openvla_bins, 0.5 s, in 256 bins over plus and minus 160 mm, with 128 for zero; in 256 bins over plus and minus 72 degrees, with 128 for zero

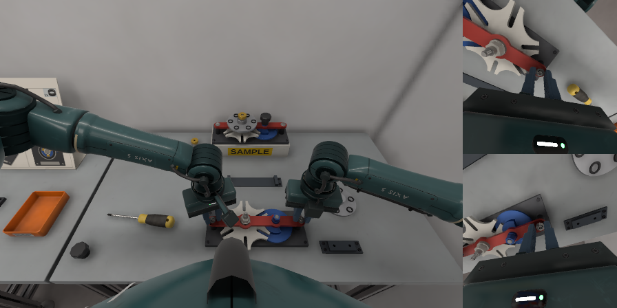R 181 162 540, 0 71 71, 99 11 -11, 18. L -48 163 540, 0 69 72, -94 24 -24, 18. Base. Head 0 46. Camera 567, 0 -70 -72

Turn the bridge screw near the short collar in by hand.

128 128 128 129 57 58 41 128 128 128 128 58 55 41 128 128 128 128 128
